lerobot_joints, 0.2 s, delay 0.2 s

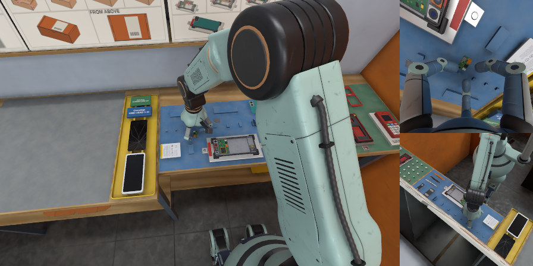R joints -21 34 101 -5 37 -65, 452 181 845, -1 0 -100, 1 100 0, 34, tips 0 -25 132, 22 13 132, -22 13 132. Torso joints 254. Base. Camera 42 203 1488, 53 -6 -85, -10 -99 0
{"j1.pos": -20.6, "j2.pos": 33.9, "j3.pos": 100.9, "j4.pos": -4.5, "j5.pos": 37.3, "j6.pos": -65.5, "grip.pos": 24, "thumb_x.pos": 0.0, "thumb_y.pos": -24.9, "thumb_z.pos": 132.4, "index_x.pos": 22.0, "index_y.pos": 12.7, "index_z.pos": 132.1, "middle_x.pos": -21.5, "middle_y.pos": 12.5, "middle_z.pos": 132.3, "t1.pos": 254.5, "forward.pos": 0.0, "left.pos": 0.0, "turn_left.pos": 0.0}

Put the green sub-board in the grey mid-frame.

{"j1.pos": -20.5, "j2.pos": 35.7, "j3.pos": 100.9, "j4.pos": -4.7, "j5.pos": 35.4, "j6.pos": -65.4, "grip.pos": 24, "thumb_x.pos": 0.0, "thumb_y.pos": -25.5, "thumb_z.pos": 132.0, "index_x.pos": 22.3, "index_y.pos": 12.9, "index_z.pos": 132.2, "middle_x.pos": -21.8, "middle_y.pos": 12.6, "middle_z.pos": 132.4, "t1.pos": 254.5, "forward.pos": 0.0, "left.pos": 0.0, "turn_left.pos": 0.0}
